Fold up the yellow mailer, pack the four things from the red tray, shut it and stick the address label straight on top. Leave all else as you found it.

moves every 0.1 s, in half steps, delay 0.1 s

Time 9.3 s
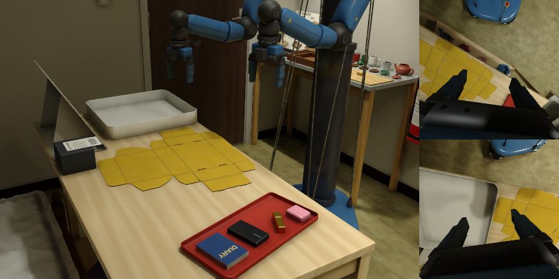C524 R472620668500600500577500436094e540574707 L548603597500600500577500436094e614570634

hold
B501502498
B505506492
B511511484
B517517476
B522522469
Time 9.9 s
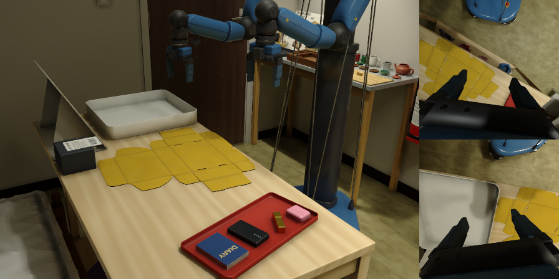C524 R471619669500600500575500434094e540574706 L545602596500600499575500434094e613570631

B526527462
R500500496 L500502496 B529530457
B532532454
B534533452
B535534450
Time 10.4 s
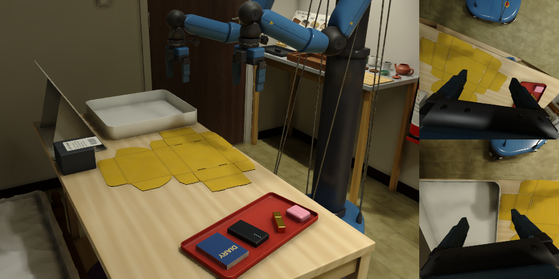C524 R469619670500600500564500423094e543574697 L530603586500600500563500423094e604570613

B534534450
B533533452
B531531455
B527528460
B523524466
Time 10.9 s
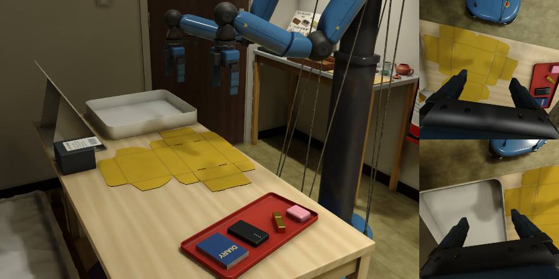C524 R466620673500600500548500413094e544574686 L511603579500600500548500412094e588570592

B519519472
B514514479
B508509487
hold
hold
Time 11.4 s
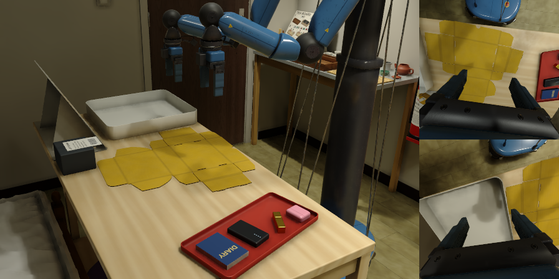C524 R465620675500600500541500409094e544574681 L502603578500600500541500409094e579570583

hold
E510502
E534506
E561512
E575514
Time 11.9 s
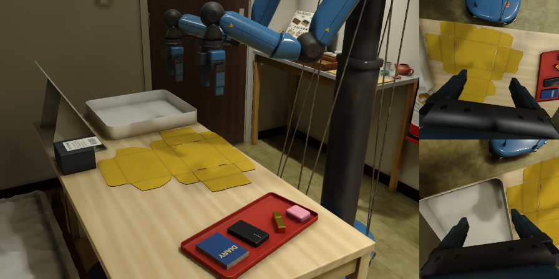C524 R465619675500600500541500409094e544574681 L503603578500600500541500409094e579570583

E567513
hold
hold
hold
hold
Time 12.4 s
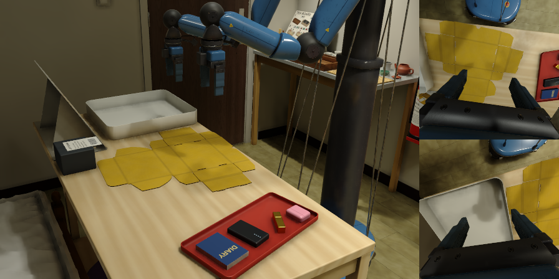C524 R465619675500600500541500409094e544574681 L503603578500600500541500409094e579570582

hold
hold
hold
R502502501 L502502501
R500512500e500514500 L502512501e500514500
R500530500e500532500 L500530500e498532499
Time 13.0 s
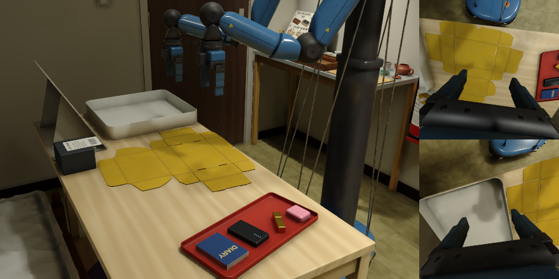C524 R465620675500600500541500409094e544574681 L503603578500600500541500409094e579570583

R500544500e500542500 L500544500e500542500
R500552500e502542501 L498550499e502542501
R500548500e502540501 L500550500e502542501
R500542500e500540500 L502542501e500540500
R500536500e500540500 L502536501e500540500
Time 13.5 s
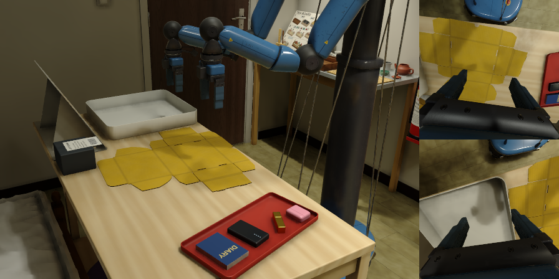C524 R465632675500600500541500409094e544584681 L503615578500600500541500409094e579580583

R502530501e498540499 L500530500e498538499
R500516500e498530499 L500516500e496528500
hold
R500498500
hold
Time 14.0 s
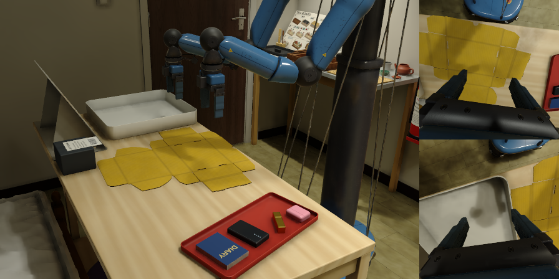C524 R465638675500600500541500409094e544592681 L503621578500600500541500409094e578588583

hold
R528508477498500504460 L530524483498500504460
R554514454497500507460 L559548467498500505460
R567514445496500509460 L573556460497500507460
R568512443497500507500 L573554460496498509460
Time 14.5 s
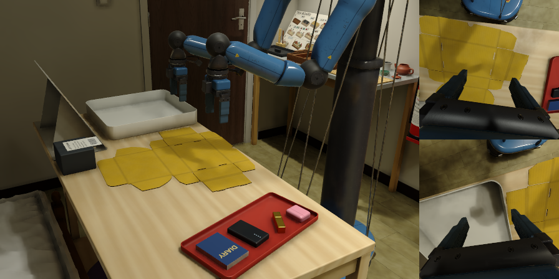C524 R470640671498600499541500409094e551595680 L508626575498600499541500409092e586592582

R564518446497498507460 L570554461497498507460
R561526448498498505460 L565556463498500505460
R555536452497500501460 L561562466497500503460
R548548458499500497460 L558570469498500499466
R539562467502500490500 L547576473503500493500
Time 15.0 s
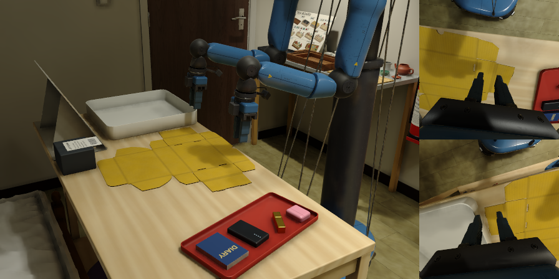C524 R488646656492600497542500409026e568598681 L527642565492600496542500409020e609598582

R529572476506500487500 L536582479506500487500
R516570485504500491500 L522580486505500489500
R506560492501500494500 L511570494503500493500
R501540498 L504546500
R502524501 L502526501
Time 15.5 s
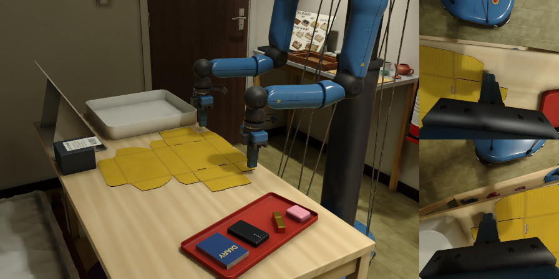C524 R494664650500600500542500409000e568598680 L536663560500600500542500409000e612598582

R502516501 L502516501
R502514501 L502514501
R500508500 L500508500
hold
hold
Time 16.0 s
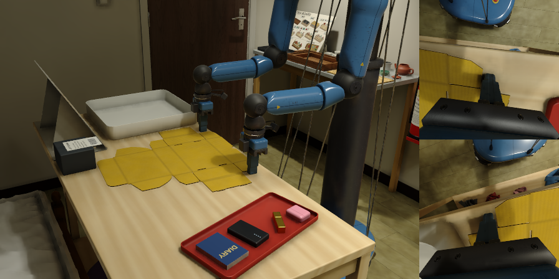C524 R495668650500600500542500409000e568598680 L536668560500600500542500409000e612598582

R504504491 L496504509
R511502481 L494504517
R521502477 L505502509
R528502482 L521502496
R536502479 L532502492
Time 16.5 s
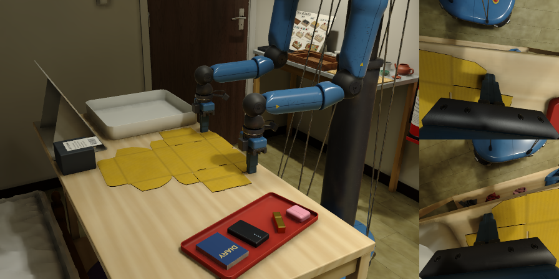C524 R496668648500600501541501409000e569598680 L536668561500600499542499409000e612598582

R538502478 L535502490
R541502477 L534502487
R538500478 L532500488
R525492483 L520494496
R509482489 L505484504
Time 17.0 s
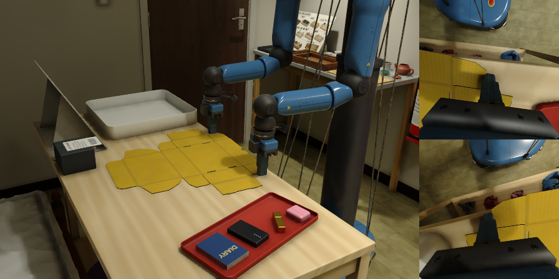C524 R505668644499600501541501409000e574599682 L545668557500600499542499409000e619599584

R505468489 L495468511
R507460484 L493458516
R510456478 L490456522
R512458473 L487460529
R515464467 L484466535
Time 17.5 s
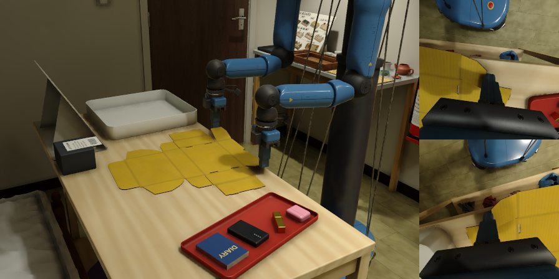C524 R507659641500600501541501409000e575599682 L545659558500600499542499409000e620599585

R516472464 L483472538
R518480460 L479480541
R517484457 L478484545
R517488457 L479490546
R520494456 L480496544
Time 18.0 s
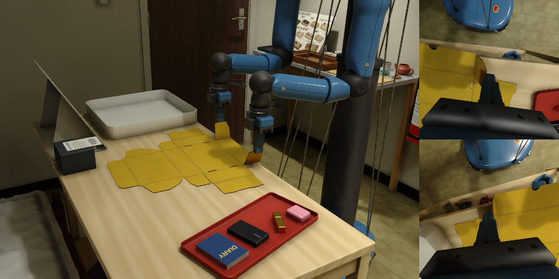C524 R512652631500600500542500409000e574599681 L540652568500600500542500409000e618599584

R522502457 L480504544
R519510458 L481510542
R516522464496500498500 L484522536504500502500
R514534469495500498500 L486532531505500502500
R509544480491500496500 L490542522509500504500
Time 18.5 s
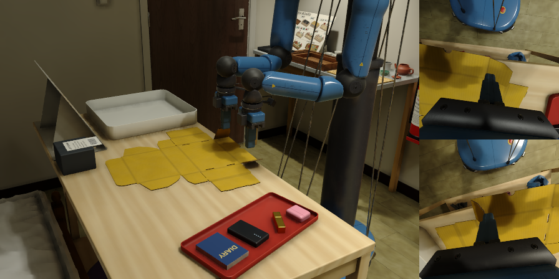C524 R517653620500600499542499409000e572598678 L535654580500600501542501409000e615598585

R505550489489500495500 L494548513511500505500
R502548496491500496500 L498548504509500504500
R499540502 L501540498
R498524504 L501522498
R498510505 L501502498
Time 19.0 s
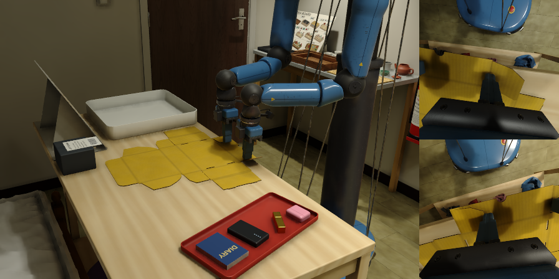C524 R518665617504600492541491409000e572598678 L534666583497600508542508409000e615598584

R493484515 L506474487
R487458529 L510448474
R479450547 L518446455
R472462562 L526462437
R450480558504500502500 L513482423498500499500
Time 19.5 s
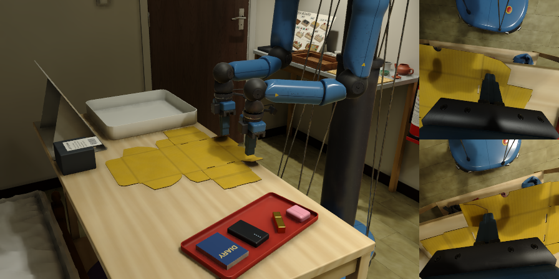C524 R515658622504600492541491409000e573599680 L536658577497600508542508409000e617599584

R425494545505500502500 L486494415495500498500
R404502518505500502500 L450502416493500497500
R393506493505500502500 L423506423495500498500
R390506481505500502500 L413506430495500498500
R391504479505500502500 L414504433495500498500
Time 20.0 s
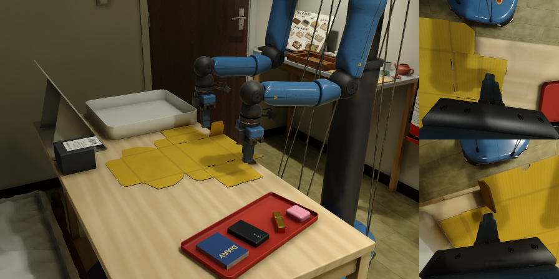C524 R494656631502600495542495409000e562597674 L529656555498600505542505409000e605597579

R393500480505500502500 L417502432495500498500
R397502480505500504500 L419504433
R413520483 L431520445496500500500
R430538484 L441538456
R450536489 L459536470
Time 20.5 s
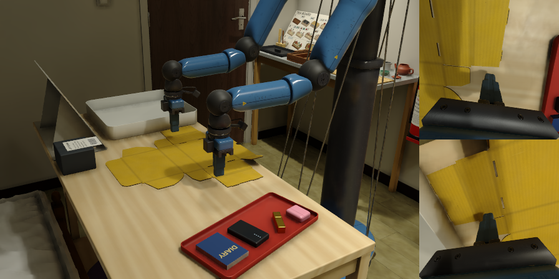C524 R466659626501600500542499409000e536586662 L507659537500600501542501409000e579586567

R476516494501500503500 L480516486
R496504498
hold
R504498502
hold
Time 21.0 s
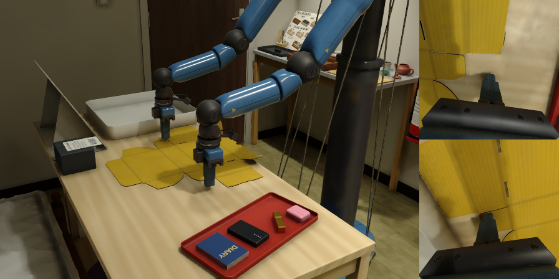C524 R460664624500600500542500409000e527580658 L501664533500600500542500409000e571580563

hold
L497502501
R498500499
hold
hold
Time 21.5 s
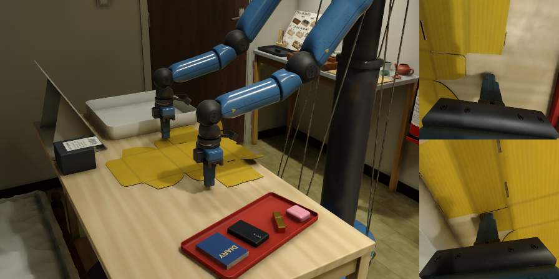C524 R459664624500600500542500409000e527580658 L501664534500600500542500409000e571580563

L500498500
R498500504 L500500504500498500500
R479506523500492500500 L501506531500492500500
R459512543500484500500 L503512561500486500500
R465518535500488500500 L503516552500488500500
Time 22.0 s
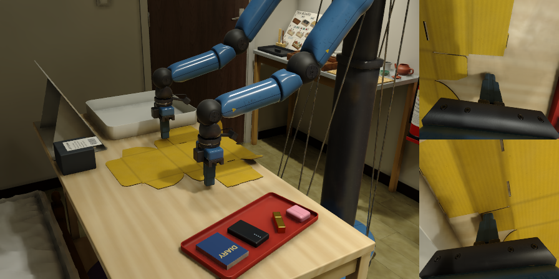C524 R458665626500600500544500410000e525578658 L501665536500600500544500410000e572581565

R484520515 L501518527
R502512495 L497514516
R511500481500500500500 L492504514
R521500472500504500500 L491502496500504500500
R527502470500508500500 L495502472500508500500
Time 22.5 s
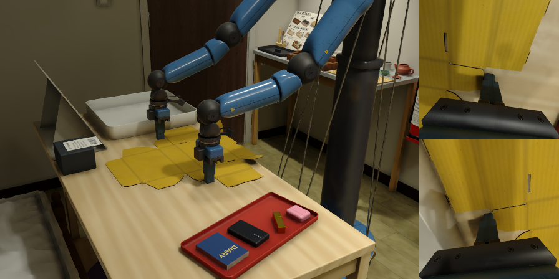C524 R454668629500600500549500413000e519573658 L501668545500600500549500413000e572582569

R532502464498510499500 L495502458500510500500
R532500462498510499500 L495500458502510501500
R524492471 L497494472502506501500
R514482484 L497484492
R508468488 L497468507
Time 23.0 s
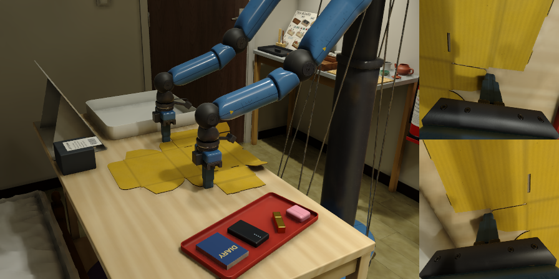C524 R460667623499600501542501409000e526578657 L500667536501600500542499409000e569579564

R509460484 L494458517
R512456479 L492456523
R512458473 L488458527
R515466467 L485466533
R516472464 L484472536
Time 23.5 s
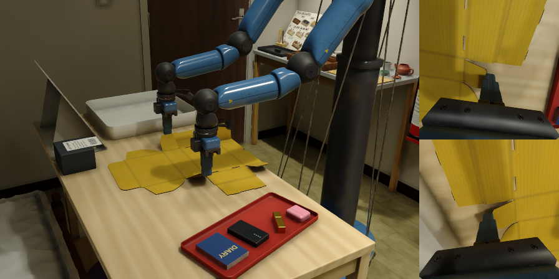C524 R462657619499600501542501409000e530581657 L498657539500600499542499409000e572582567

R518478460 L482480540
R520484456 L481486542
R521490454 L479488541
R521498454 L479494541
R522504455 L481502542
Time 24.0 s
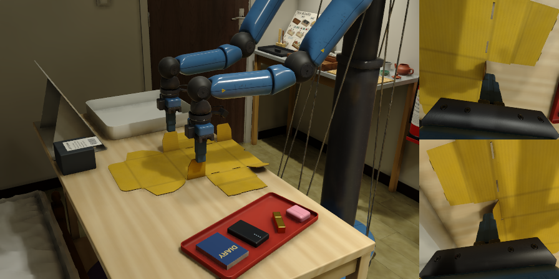C524 R467651608499600500542501409000e532581653 L494651550500600500542500409000e570581571

R522514457498500499500 L481508542
R519530463497500497500 L481522537504500502500
R516542470495500496500 L483534532505500502500
R508544477491500496500 L488544521509500504500
R504546486488500497500 L495550511511500505500
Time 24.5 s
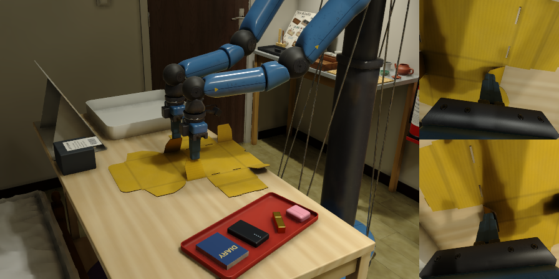C524 R472655598501600498542498409000e532578647 L489655560499600502542502409000e566579574

R504546495491500496500 L501548503509500504500
R503542499 L503540499
R499526502 L501524498
R497506503 L502510496
R492478512 L506488487
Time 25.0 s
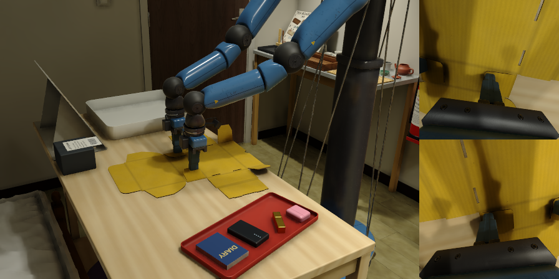C524 R473666596504600492542491410000e527573645 L488665562496600508542509410000e561575572

R486452522 L513460475
R482448540 L518448460
R479458556 L529458445
R476474577 L543474429
R476486592502500501540 L555488422498500499540
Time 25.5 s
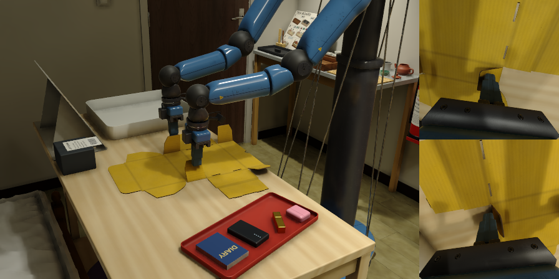C524 R469657605504600492542491410000e531580653 L492657553496600508542509410000e569581570

R498498598500500500540 L573498436500500500540
R524504597498500499540 L590504457502500501540
R545506595498500499540 L601506471502500501540
R551510591500500500540 L602508478500500500532
R544528577500500500532 L589528483
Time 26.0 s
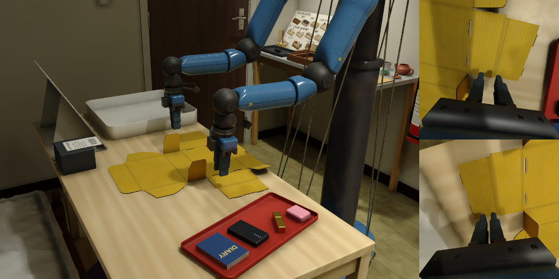C524 R471656630504600491542490410018e542590668 L513656538496600509542510410032e587590568

R533546559 L567546487
R518538532 L536538492
R504516511
hold
hold
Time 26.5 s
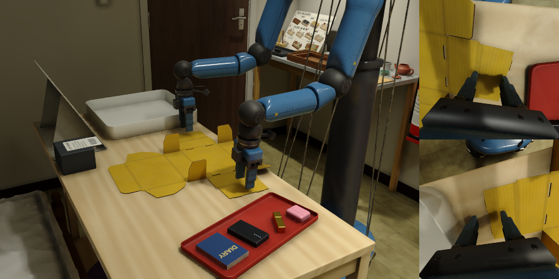C524 R478663644504599491542490410050e551594674 L528663535496600508542509410050e598595571

hold
hold
R503498499 L502498501
R503498499 L503498499
hold
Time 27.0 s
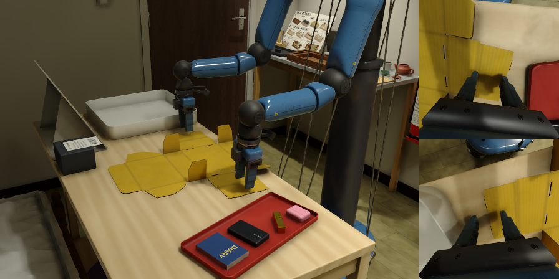C524 R478663643504600491542490410050e551594674 L528663535496600508542509410050e598595571

hold
hold
R534498483500500500460 L520498514498500499460
R570498466500500500460 L539496526495500498460
R585500462502500501460 L548496530493500497460
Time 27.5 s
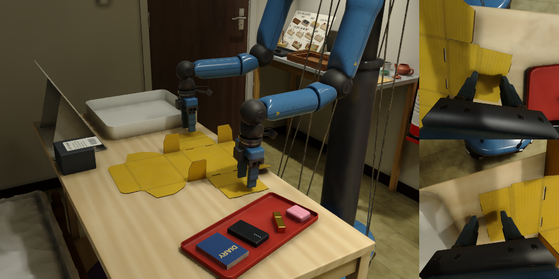C524 R483663641504600491542490410050e553595675 L531663537497600507542508410049e600595572

R583498461 L548496530495500498460
R582498460500498500462 L545498531495498498472
R580502459 L543498531493498497500
R573514454 L536502532495500496500
R563522452 L528506530497500497500
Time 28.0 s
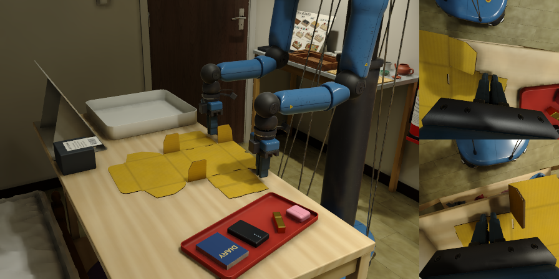C524 R506663629503600492543492410009e569598678 L543662546499600501543501410001e614598581

R541522463 L519510531
R519518478 L512510527
R507510490 L502498525
L495484522
L492478518
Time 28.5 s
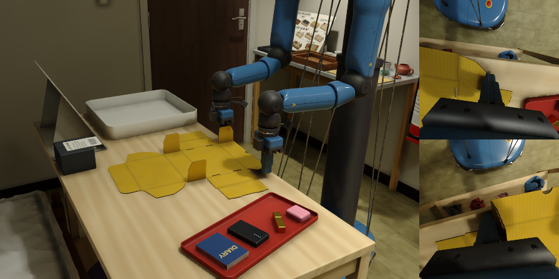C524 R514668622503600492543492410000e572598679 L547663553500600500543499410000e620599584

R500500500 L491476520
L488476521
L487478525
L485482528
L483486534
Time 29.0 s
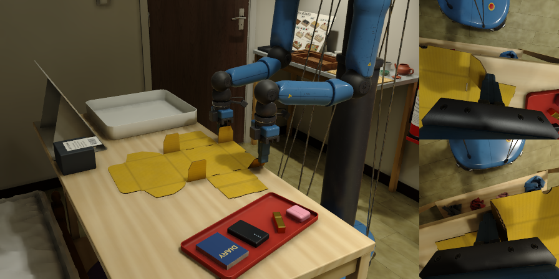C524 R514668623503600492542492410000e572598679 L544656559501600500543499410000e619599584

L480488539
L478490545
L479496547
L479504546504500502500
L478512545505500502500
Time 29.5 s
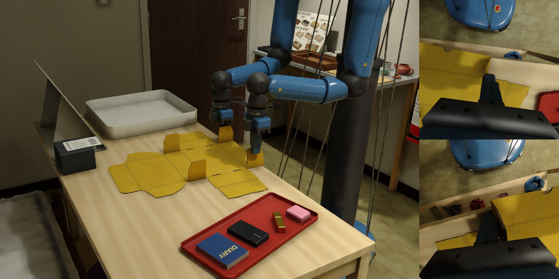C524 R514668623504600492543491410000e572598679 L539654570500600500543500410000e617599584

L479520541505500502500
L487534529509500504500
L493544516510500507500
L499546506507500503500
L503540499504500502500
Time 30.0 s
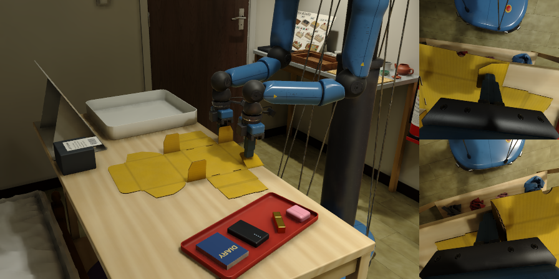C524 R514668623504600492543491410000e572598679 L535662578497600507543507410000e616598584

L502524496
L502504496
L505482489
L510456478
L516450464
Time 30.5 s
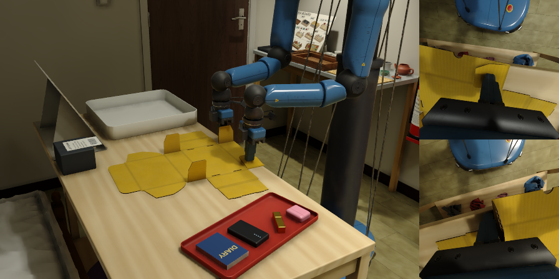C524 R514668623504600492543491410000e572598679 L535663577496600508543509410000e616598584

L524462452
L531478437498500499500
R497496503 L531488426496500498500
R471476520 L518492416498500499500
R444460536500500500540 L501496410500500500540
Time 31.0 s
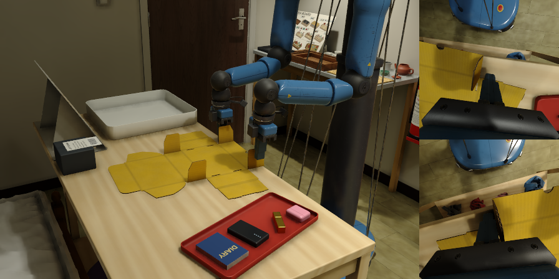C524 R513667623504600492543491410000e572598679 L542655560497600507543508410000e619599584

R424466538500500500540 L485500412500500500540
R411480532500500500540 L472502417500500500540
R405486530501500498540 L458506422502500501540
R407490531500500500540 L451512429500500500531
R417508533 L455530445500500500500
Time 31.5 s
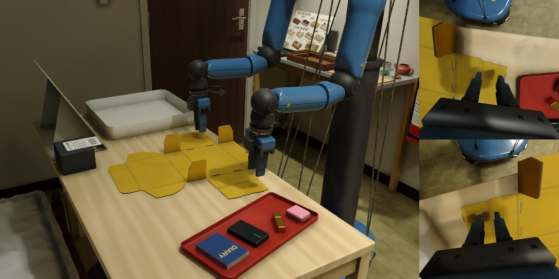C524 R490660633504600491543490410032e561597675 L536656537496600509543510410041e607597576

R435524532 L467544461
R464520521500500500500 L485532480
hold
hold
hold
